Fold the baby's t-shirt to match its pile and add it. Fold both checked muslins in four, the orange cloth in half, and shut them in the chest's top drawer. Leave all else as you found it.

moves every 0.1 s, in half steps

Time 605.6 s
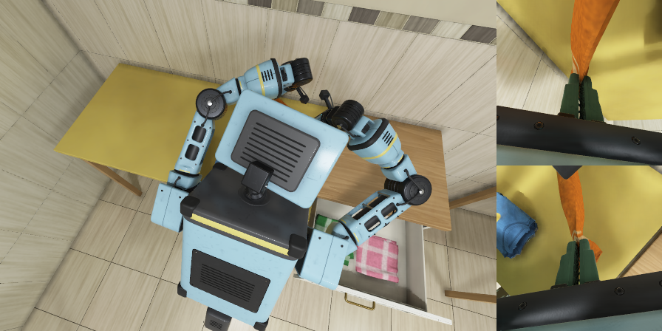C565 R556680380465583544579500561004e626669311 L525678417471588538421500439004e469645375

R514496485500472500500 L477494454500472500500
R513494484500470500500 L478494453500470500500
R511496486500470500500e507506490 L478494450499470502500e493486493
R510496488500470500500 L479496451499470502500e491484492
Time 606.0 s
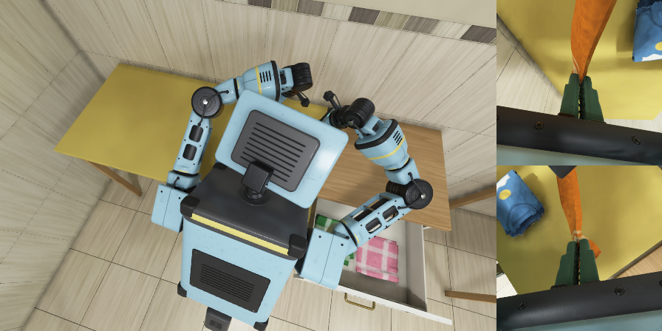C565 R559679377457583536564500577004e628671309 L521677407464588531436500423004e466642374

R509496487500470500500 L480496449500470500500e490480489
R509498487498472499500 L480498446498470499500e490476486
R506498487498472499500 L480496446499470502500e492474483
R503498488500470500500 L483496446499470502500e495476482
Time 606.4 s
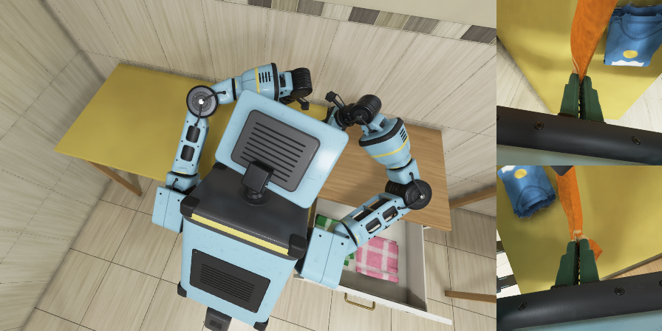C565 R560678374450583525545500589004e629673309 L516677395458588522455501411004e464637371

R503500488500472500500 L487500451499474502500e496480483
R503500492500484500500 L492500471500484500500
R501500498500494500500
L498500499
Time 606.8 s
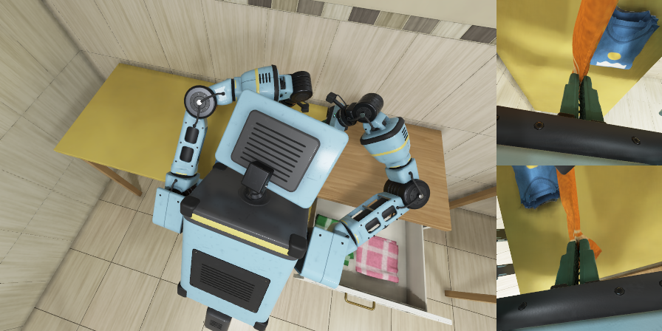C565 R561678373448583520536500593004e628674310 L515677390456588518463501407004e463634369

hold
hold
hold
hold
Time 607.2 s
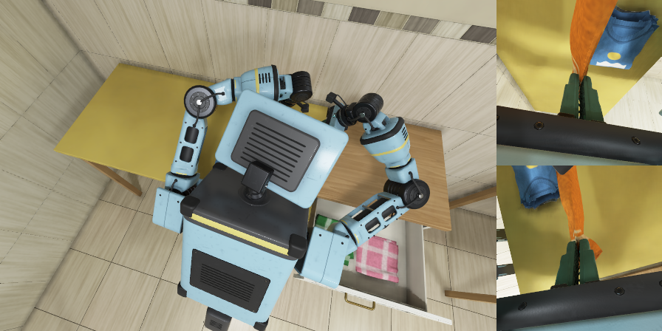C565 R561678373448583520536500593004e628674310 L515677389457588518463501407004e463634369

hold
hold
hold
hold
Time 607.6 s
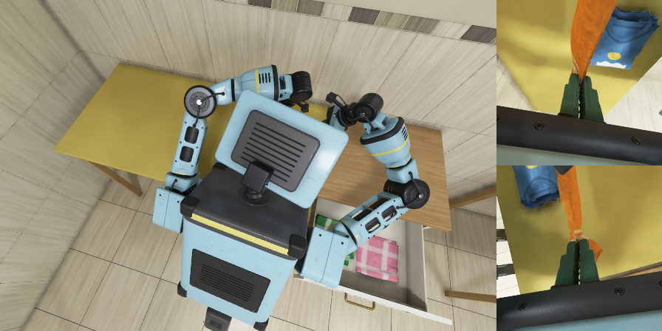C565 R561678373448583520536500593004e628674310 L515677390457588518463501407004e463634369

hold
hold
hold
hold
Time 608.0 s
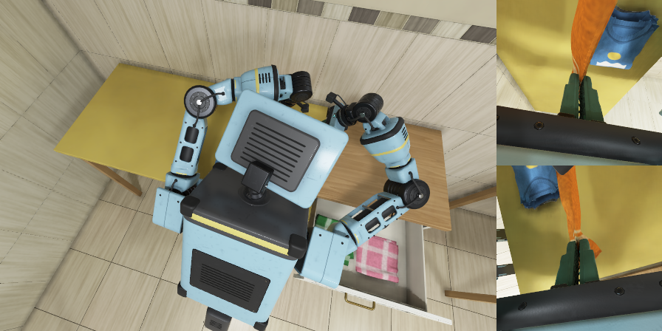C565 R561678373448583520536500593004e628674310 L515677390457588518463501407004e463634369

hold
hold
hold
hold
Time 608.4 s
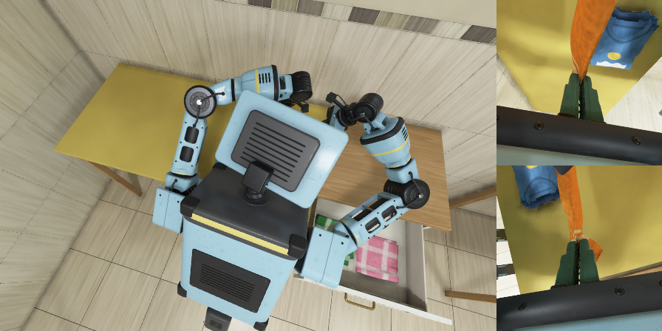C565 R561678373448583520536500593004e628674310 L515677390457588518463501407004e463634369

hold
hold
hold
hold
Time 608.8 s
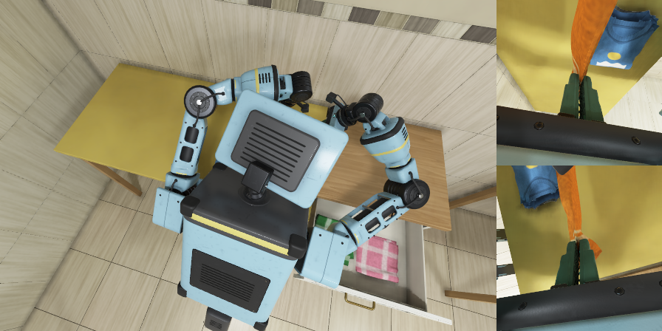C565 R561678373448583520536500593004e628674310 L515677390457588518463501407004e463634369

hold
hold
hold
hold
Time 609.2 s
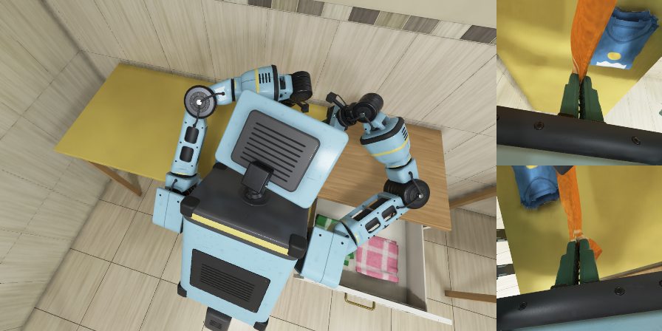C565 R561678373448583520536500593004e628674310 L515677390457588518463501407004e463634369

hold
hold
hold
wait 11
B496500500
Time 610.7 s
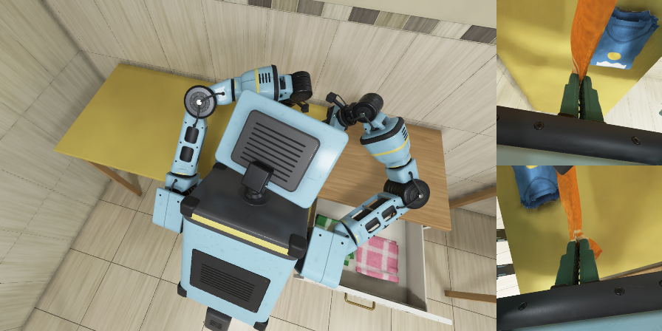C565 R561678373448583520536500593004e628674310 L515677390457588518463501407004e463634369

B487499501
B477499503
L497496493500500500500 B466498504
B457498504
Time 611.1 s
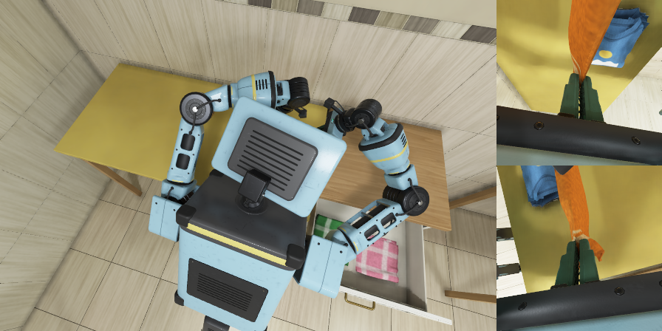C565 R557678365447583520535500594004e625674302 L512677381456588517464500407004e460634360

B450497505
L499500497 B443497506
B438497506
B435496506
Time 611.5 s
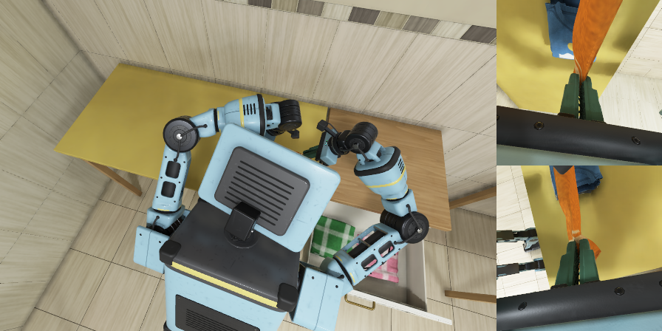C565 R549678342447583519534500594004e618674281 L503677358456588516465500406004e451634336

B435496507
B435496507
B437497506
B439497506
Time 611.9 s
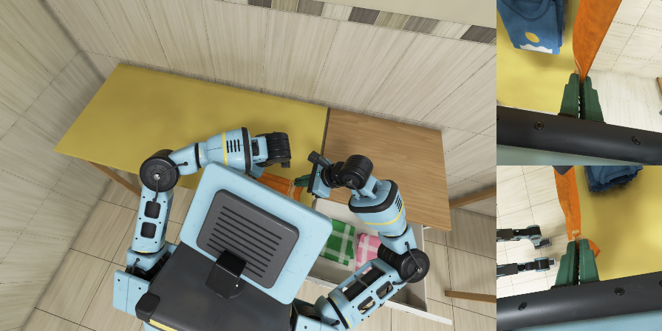C565 R539678315447583518532500595004e609674255 L493677330456588516467500406004e441634308

B444497506
B452497505
B461498504
L501502506 B470498503
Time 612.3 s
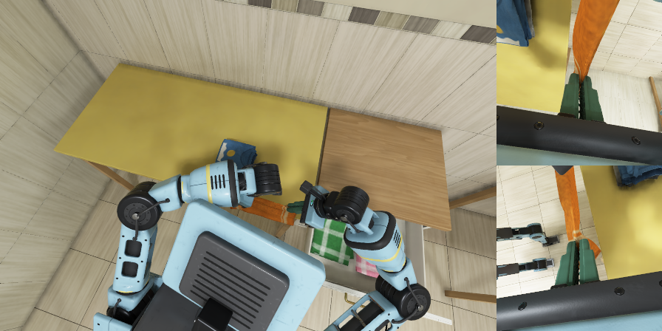C565 R532678295447583518530499595004e603674236 L485676309456588515469500405004e435634286

B479499502
B489500501
B498499500
B501497500
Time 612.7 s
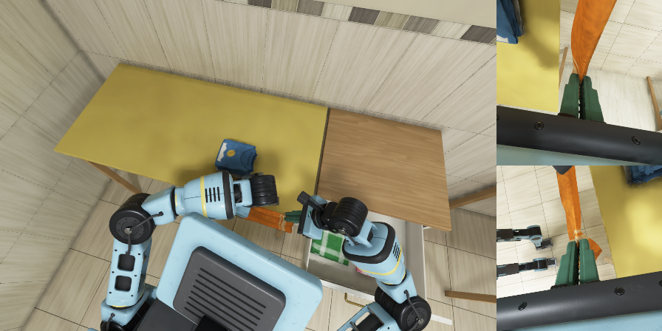C565 R530678289447583517530499595004e602674231 L483676303456588515469500405004e433634280

B501495500
B499493500
B499490500
B499487500
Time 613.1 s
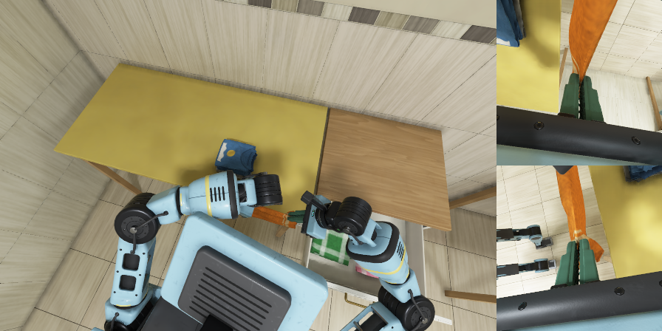C565 R533678289447583517530500595004e605674230 L486677303456588515469500405004e436634280

B499485500
B499483500
B500481500
B500478500
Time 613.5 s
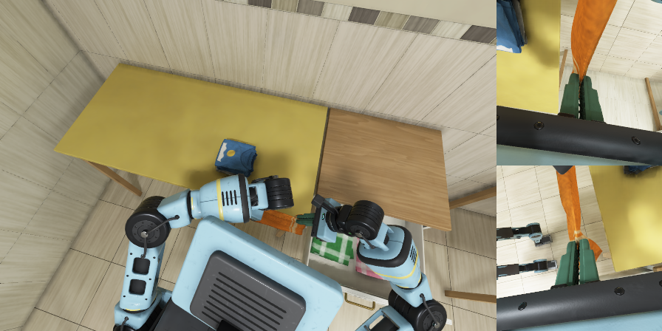C565 R540678287446583517530500595004e612674228 L494677301456588515469500405004e443634277

B500476500
B499475500
B499473500
B500471500
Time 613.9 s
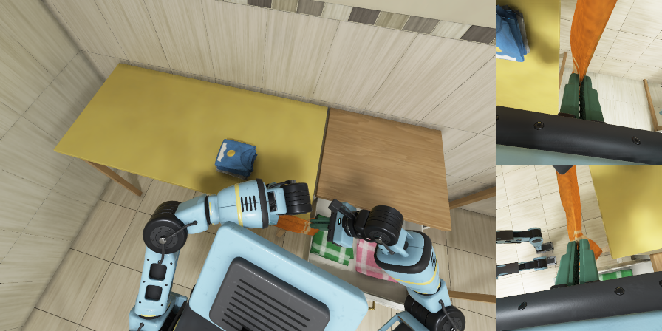C565 R551678283446583517530500595004e622674225 L504677297456588515469500405004e454634274

B500469500
B499468500
B499466500
B499465500
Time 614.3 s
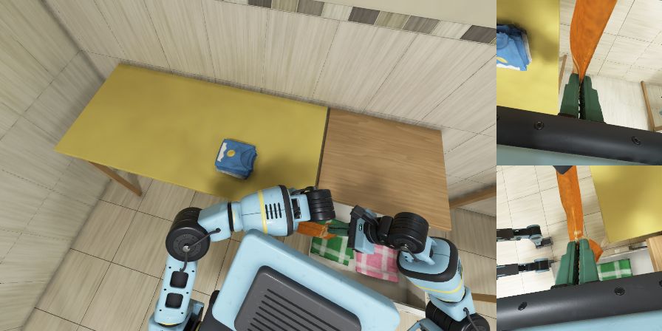C565 R564678279446583517530500595004e636674220 L518677293456588515469500405004e467634270

B499464500
B500463500
B500462500
B499462500
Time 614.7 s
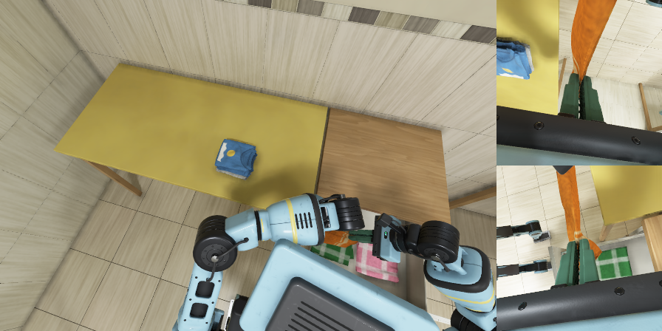C565 R580678274446583517530500595004e652674216 L534677288456588515469500405004e483634265

B499461500
B499460500
B499460500
B499460500
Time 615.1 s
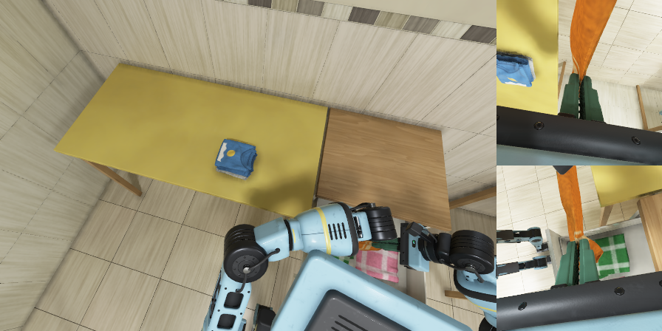C565 R597678269446583517530500595004e668674210 L550677283456588515469500405004e499634259

B500461499
B500461499
B499461500
B499462500
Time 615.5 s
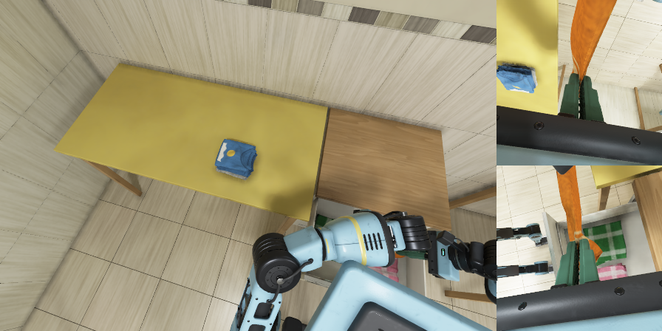C565 R613678264446583517530500595004e685674205 L567677278456588515469500405004e516634254

B499463500
B499463500
B500464500
B500466500
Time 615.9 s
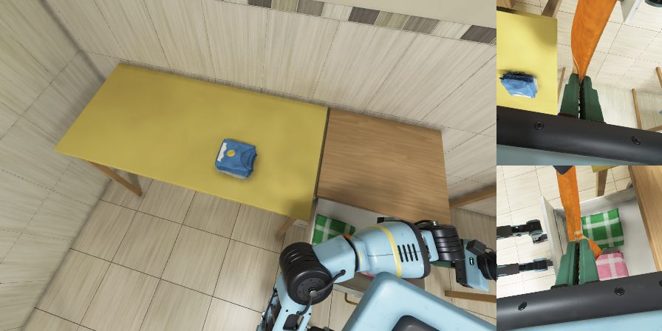C565 R629678259446583517530500595004e700674200 L583677273456588515469500405004e532634250

B499467500
B499469500
B499470500
B500472500
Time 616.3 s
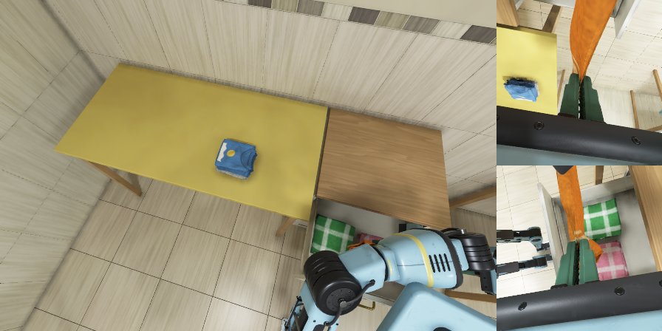C565 R642678254446583517530500595004e714674196 L596677268456588515469500405004e545634245

B500474500
B500475500
B499477500
B499480500
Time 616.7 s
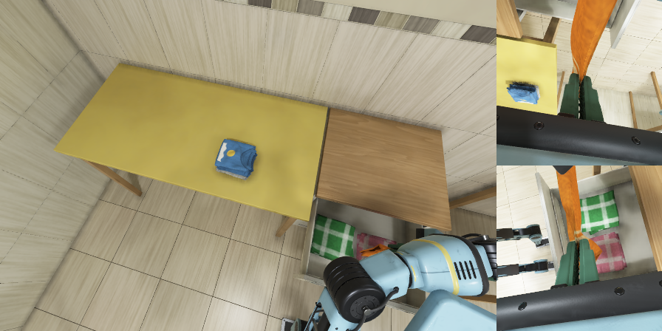C565 R653678251446583517530500595004e724674193 L607677265456588515469500405004e556634242

B500482500
B500484500
B500486500
B500489500
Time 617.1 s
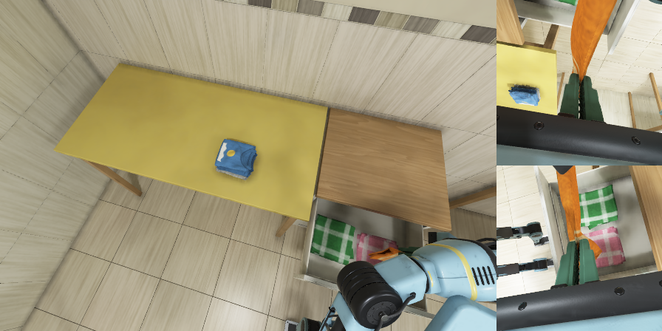C565 R660678249446583517530500595004e731674190 L613677263456588515469500405004e562634240

B500491500
B500494500
B500497500
hold
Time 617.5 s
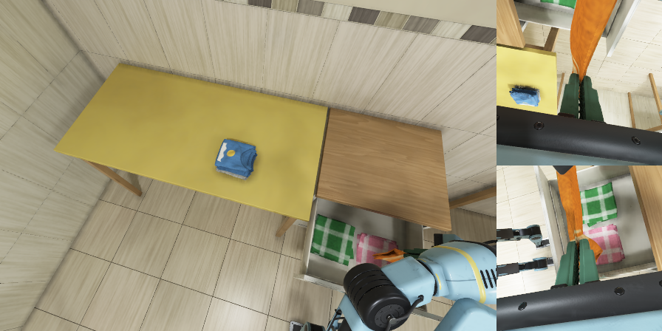C565 R663678248446583517530500595004e734674190 L616677262456588515469500405004e565634239

hold
L500500500500500500500
hold
hold
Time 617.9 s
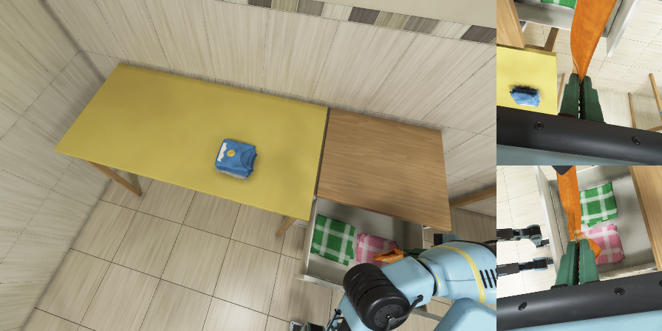C565 R662678248446583517530500595004e734674190 L616677262456588515468500405004e565634239

hold
hold
hold
R500500500
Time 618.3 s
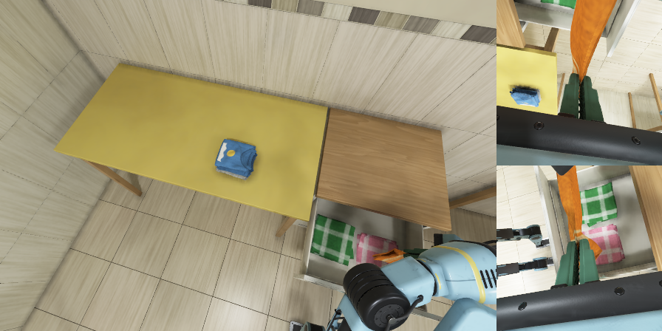C565 R662678248446583517530500595004e734674190 L616677262456588515468500405004e565634239

hold
hold
hold
hold
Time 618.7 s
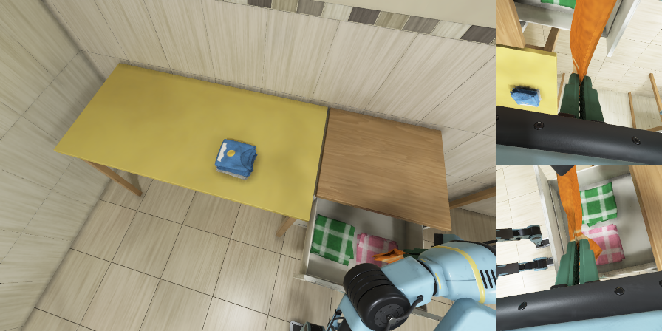C565 R662678248446583517530500595004e734674190 L616677262456588515468500405004e565634239

hold
hold
hold
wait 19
R489532502498498499500 L489532502498498499500
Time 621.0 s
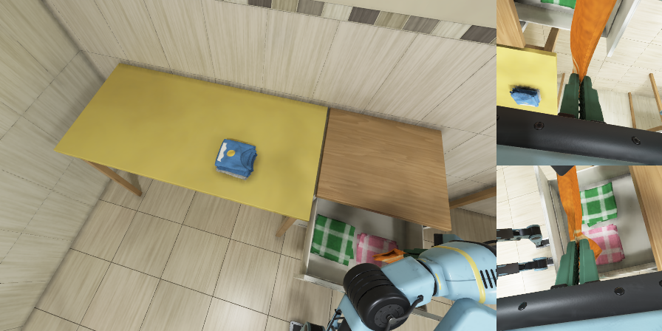C565 R662678248446583517530500595004e734674190 L616677262456588515468500405004e565634239

R480562506497498498500 L478564505496496500500
R475576510495496497500 L473576509496496500500e471524526
R477574506495496497500 L476574508497496498500e473522523
R481574504497498498500 L478572505497496498500e476526525
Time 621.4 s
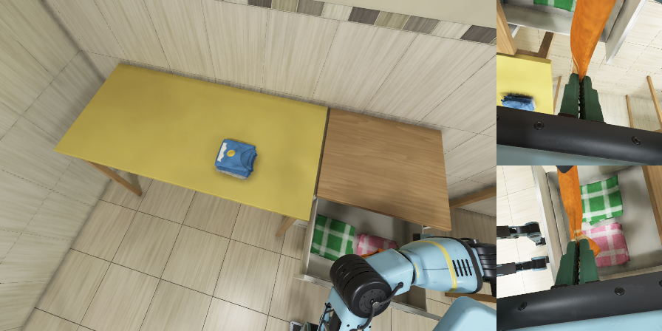C565 R657693250448584513528502596004e733680192 L611692264456589512470498404004e559639245

R482574505497498498500 L481574504496496500500e481532526
R484574506495496497500 L483574504496498500500e488532523
R487574506495496497500 L485576505496496500500e489532521
R491576503497498498500 L489574502494496498500e490532520
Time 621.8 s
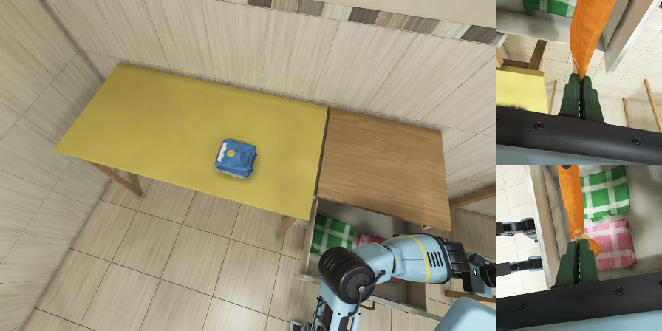C565 R654709251449586510527505596004e732687194 L607708265457590508472495404004e556646250

R494574501497498498500 L492574502e497534519
R497576501494498498500 L496574502497498498500e500536519
R499576502494498498500 L499576502494498498500e504542519
R502576501494498498500 L499576502494498498500e505542518
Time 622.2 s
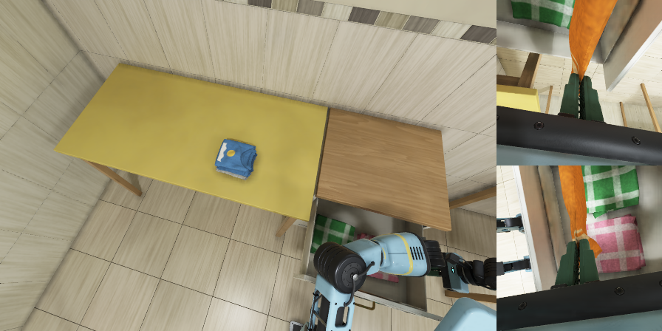C565 R653726252450587506526508596004e732695194 L606725266458590504474492404004e556654254

R502574501 L500576500496498500500e509542515
R502576501497498498500 L500576500496498500500e510542514
R502578501494498498500 L502576501494498498500e510546514
R501576503494498498500 L501574503494498498500e511546512
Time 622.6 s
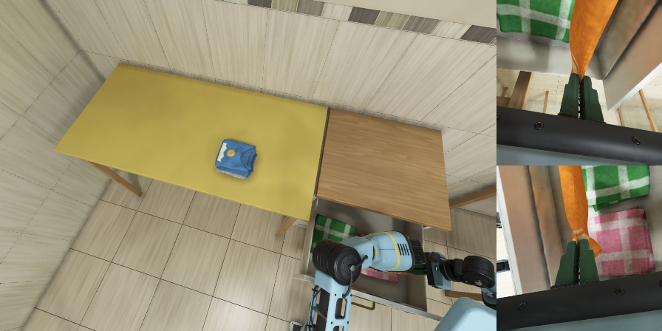C565 R653743252451587503525511596004e731702194 L607742266458591500475489404004e559664257

R502576504494498498500 L501574503494498498500e512546510
R502564504 L501564503
R502550504 L501550506
R505536510503500499500 L502538511503500499500
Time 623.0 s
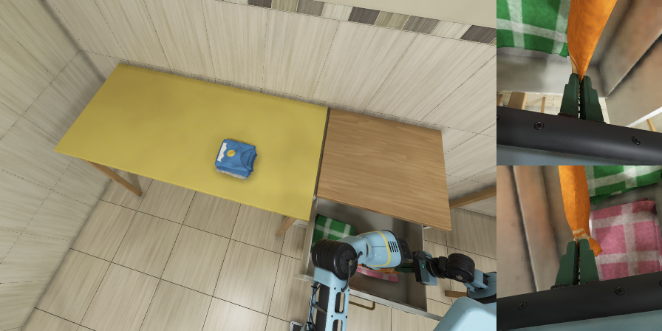C565 R653757253451587500524513596004e729709194 L607756267459591498475487404004e561673259

R507528519504500498500 L507530519
R511522531505502496500 L510522533506502499500
R512520541507502497500 L512520541507502497500
R512518544508502498500 L513518542508500498500
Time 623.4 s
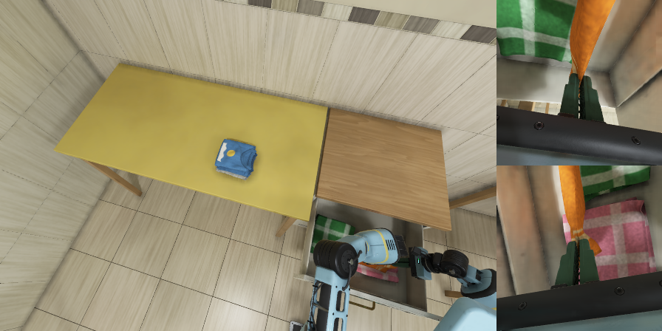C565 R655763260453588504525509596004e727711196 L609762274460592502474490404004e563677259

R513520542508502498500 L512520541508500498500e518514498
R514524538509502497500 L511524538509502497500e518512498
R512526536512502496500 L509528537512502496500
R509528534512502496500 L509530534512502496500
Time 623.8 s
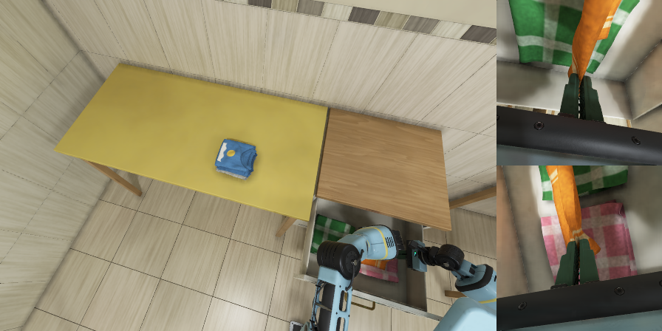C565 R658768268454588511527502596004e724713198 L611767282462592509473498404004e567681259

R510532533512502496500 L510532533512502496500
R511534531512504496500 L511534531512504496500
R509532530512504496500 L509534530512504496500
R509532527512502496500 L509534527514502497500e501532498
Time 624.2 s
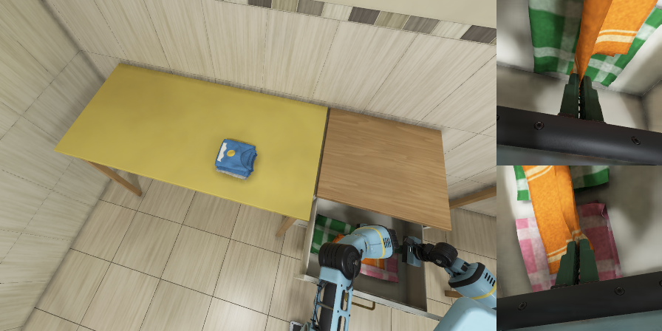C565 R660775275457588520529493595004e721716199 L613774289464592517471507405004e569686258

R508536524512502496500 L508536524514502497500e501536498
R508536524512504496500 L507536526512502496500e507530497
R509536527512504496500 L509536527512502496500
R509536527511502498500 L507536526512502496500
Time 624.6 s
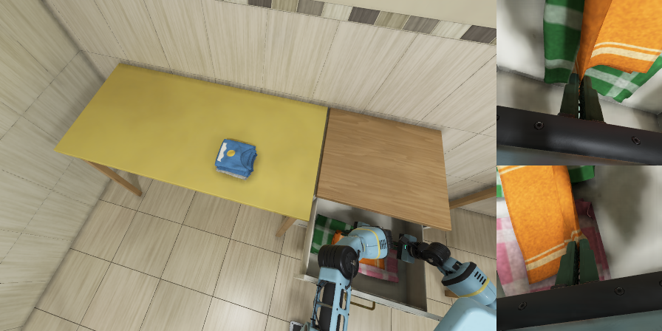C565 R661783281460587528531484594004e719720199 L615782295467591526470516406004e571693258

R507536526511502498500 L507536526511502498500e502542494
R507534526509502497500 L507536526509502497500
R508536524509502497500 L507538526509502497500
R510534525509502497500 L510536525509502497500
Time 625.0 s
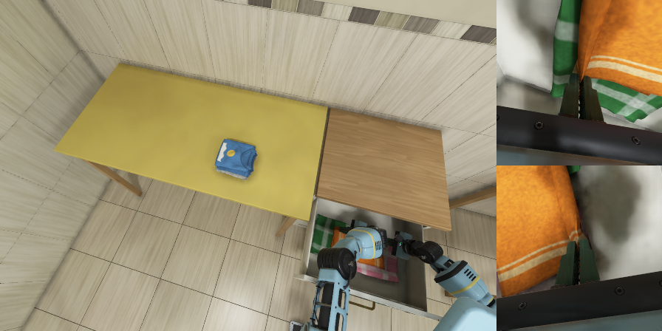C565 R663791287462586534532477592004e715724200 L616790301469589532469523408004e573702256

R508532524508502498500 L506534523508502498500
R505520515506502499500 L503520514
L501506506
hold
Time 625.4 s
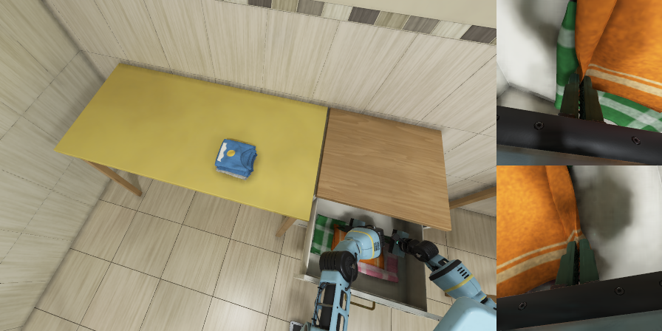C565 R664795290463585538532474591004e712726201 L618794304470589536468526409004e575706254

hold
R502500501
hold
R502498504503502499514 L500500504503502499514
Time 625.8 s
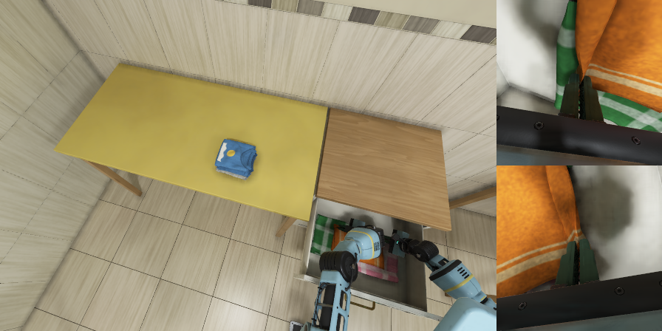C565 R664795290463585538533474591006e712726201 L618794304470589536468526409005e575706254

R503496509506502499500 L503498509508502498500
R506496513508502498519 L506494513509502497520
R505494515509502497500 L507492514508502498500
R506492513509502497514 L505492515508502498515
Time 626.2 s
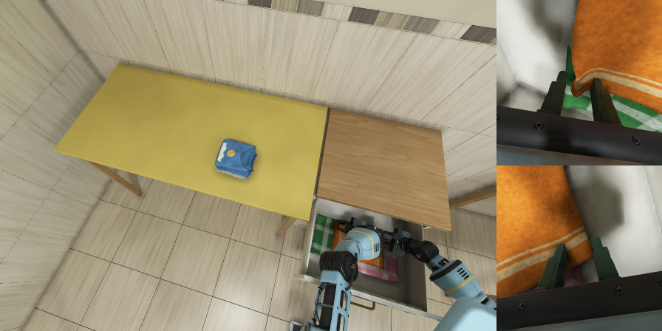C565 R665794293465583544534468589039e712726201 L619793307472586542467532411038e575706254

R506488513508502498500 L506490513509502497500
R503488509507502500500e506490502 L503488509
R499488502 L502488501503500499500
R495474485501502498500 L495474485501500498500
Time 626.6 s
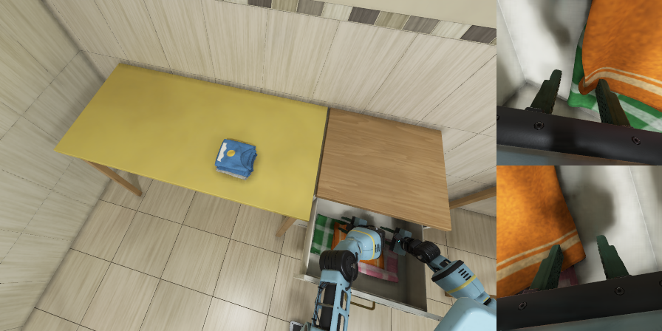C565 R666791294466581547534464587046e714724201 L619790308474585545467536413046e575704255

R488450464499502494500 L486450462500502496500
R484432447494500491500 L479432448494502494500
R485424443487500491500 L477428444485500493500
R489426443479500491496 L473428447479498491500
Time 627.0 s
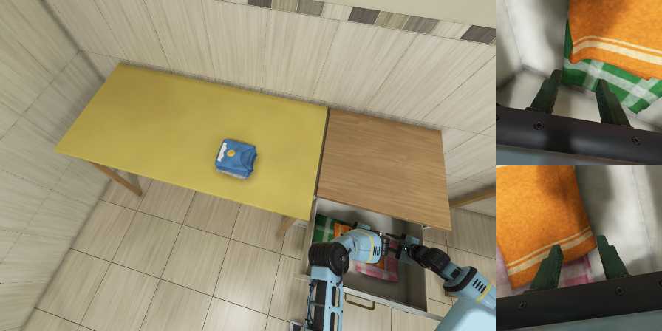C565 R663776283471586542533468589045e722717198 L615776297479589540468532411046e563691260

R492426442476498489500 L469428449477498492500
R491426440476498489500 L468426450477500492500e436446506
R493426438475500491500 L468422453475500491500e432448501
R491428440475498491495 L468422458477498492500e433454497
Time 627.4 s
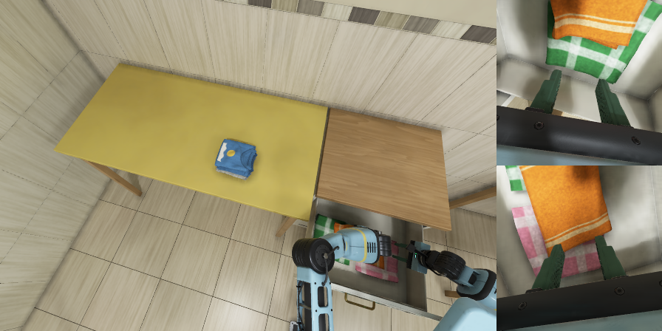C565 R661760269478594526530481593037e725707198 L608760286485596524470519406046e548680262

R490428441476498489500e499472509 L466422461478498493500e435458494
R490430441479500489496e500452512 L466420464479500491500e434462491
R490432441480498490500e501442513 L464418467479500491500e436466489
R490432441480498490497 L462416471481500492500e437466483
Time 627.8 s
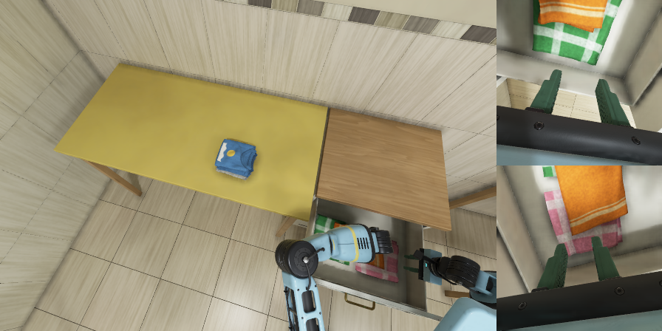C565 R659745257486598512528492596030e726697200 L600742279491599510472507404046e533671259

R489442440478500490500 L461418472481500492500
R489446440479500491495 L460416477484500492500
R487454439482498491500 L458420480490500493500
R485460438483498489495 L456420483494498494500e446470472
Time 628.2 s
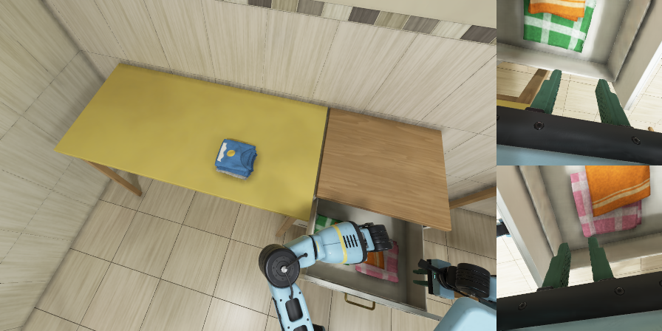C565 R657734243493600499528503596020e725690202 L591724273497600501472500404046e519665255

R485466438483498489500 L453422484497500493500
R490476453485500493500 L463440490
R495490478 L482472495498500499500
hold
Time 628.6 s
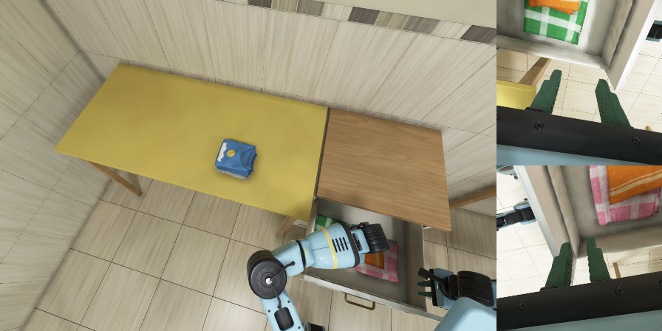C565 R655730235498600492528509596020e723686203 L585714271500600500472500404046e511661250

hold
hold
R485502471497500501495
R474506445497500501490
